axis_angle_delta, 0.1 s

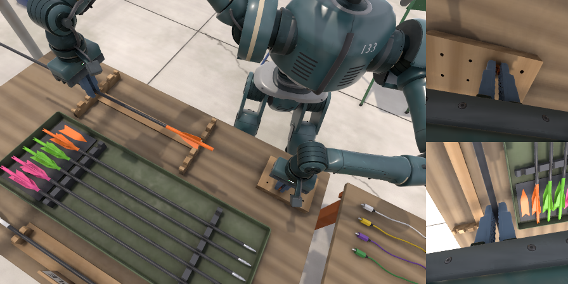R 291 -606 1017, 0 1 -100, 95 -30 0, 7. L 384 -36 842, 0 -1 -100, -30 -95 0, 7. Base. Camera 664 -260 1517, -50 -1 -87, -17 98 9

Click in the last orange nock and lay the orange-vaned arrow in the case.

right position: 0.0 0.0 0.0; gripper: 0.0
left position: 0.0 0.0 1.3; rotation: -0.54 -0.83 -0.12 0.1; gripper: 0.0
base: 0.0 0.0 0.0
